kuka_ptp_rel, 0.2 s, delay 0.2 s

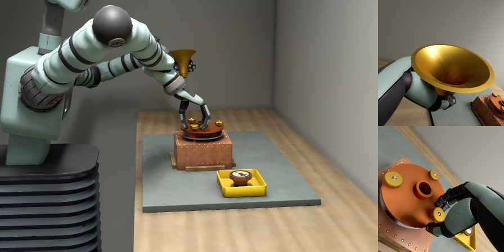R joints 134 70 -117 128 -131 71 -103, 491 -165 981, 0 -1 -100, 100 -9 0, 31, tips 12 18 105, 20 61 106, 5 61 105. L joints 17 75 13 106 140 -57 50, 498 304 1078, 0 -95 -31, -100 0 0, 27, tips 13 -19 104, 20 -58 105, 5 -60 105. Torso joints 187. Base. Camera 349 -1661 1363, 8 97 -25, 100 -9 -1

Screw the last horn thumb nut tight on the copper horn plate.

R: PTP_REL {A1 -0.35, A2 0.76, A3 0.09, A4 -0.72, A5 3.24, A6 -2.74, A7 -5.52}
R: GRIP(19.5)
R: SET_thumb({thumb_x 0.0, thumb_y 4.0, thumb_z 0.0})
R: SET_index({index_x 0.0, index_y -4.0, index_z 0.0})
R: SET_middle({middle_x 0.0, middle_y -4.0, middle_z 0.0})
L: GRIP(12.9)
